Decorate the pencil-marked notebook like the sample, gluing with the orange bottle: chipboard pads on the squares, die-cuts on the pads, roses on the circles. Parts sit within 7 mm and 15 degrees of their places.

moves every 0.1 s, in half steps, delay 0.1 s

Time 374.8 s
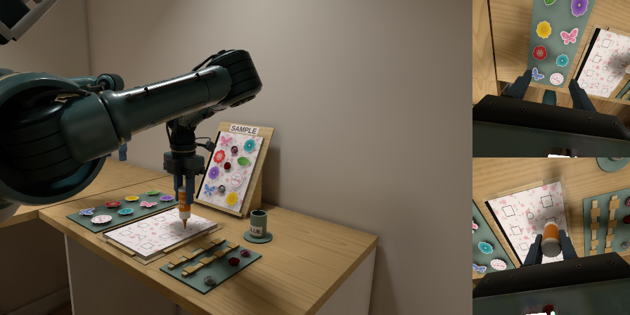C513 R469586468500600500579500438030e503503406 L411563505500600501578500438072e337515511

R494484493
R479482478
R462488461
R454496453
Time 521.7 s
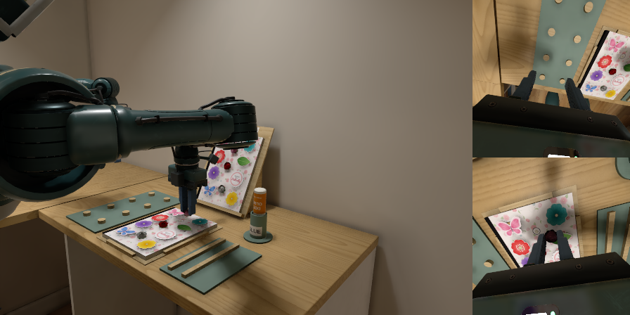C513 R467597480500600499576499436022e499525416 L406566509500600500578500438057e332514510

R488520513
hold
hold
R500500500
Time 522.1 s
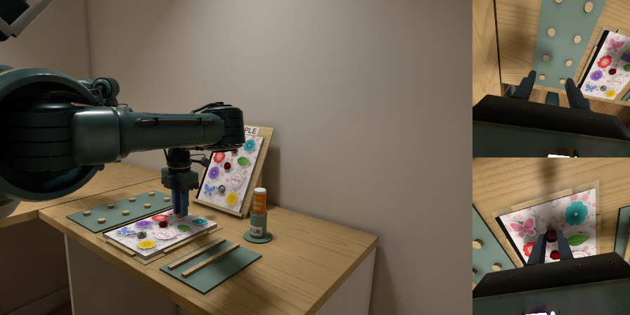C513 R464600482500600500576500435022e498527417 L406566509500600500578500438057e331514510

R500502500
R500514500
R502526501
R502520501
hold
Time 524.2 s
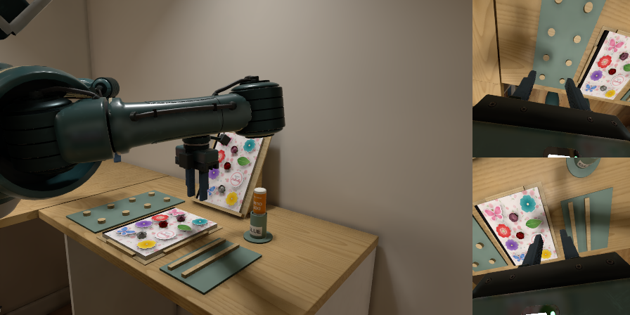C513 R481578457500600501578500437034e514514390 L406566509501600500578500438057e331513510

R548456427500498500500
R538466440
R526478459
R513488479
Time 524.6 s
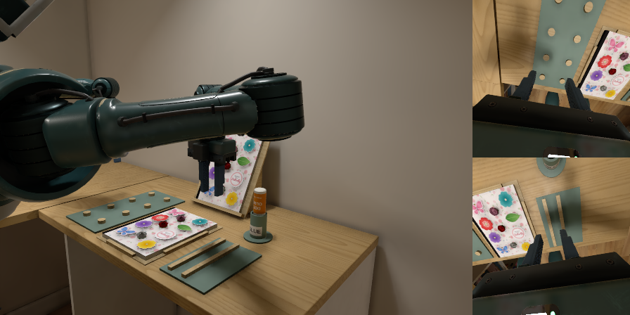C513 R491569441500600501579501438034e517512369 L406566509501600500578500438057e331514510

R505496493
hold
hold
hold
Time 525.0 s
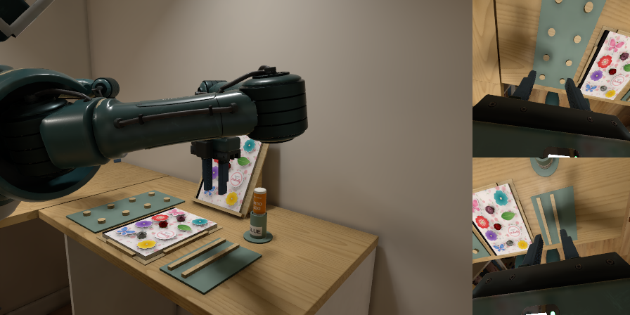C513 R492568439500600500579500438034e518512368 L406566509500600500578500438057e331514510

hold
hold
hold
hold
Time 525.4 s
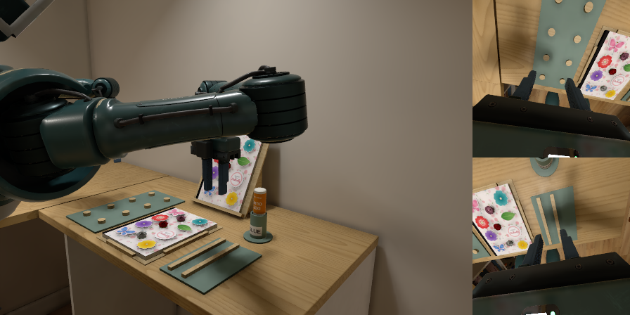C513 R492568439500600500579500438034e518511368 L406566509500600500578500438057e331514510

hold
hold
hold
hold
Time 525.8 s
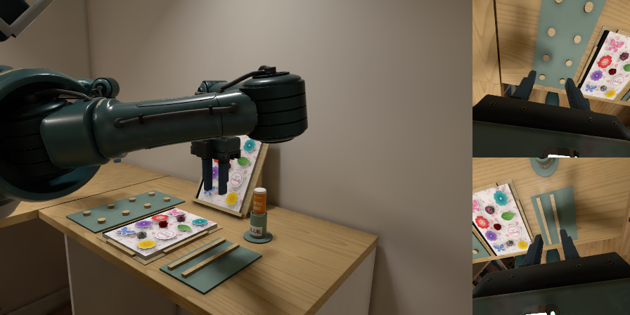C513 R492568439500600500579500438034e518512368 L406566509500600500578500438057e331514510

done
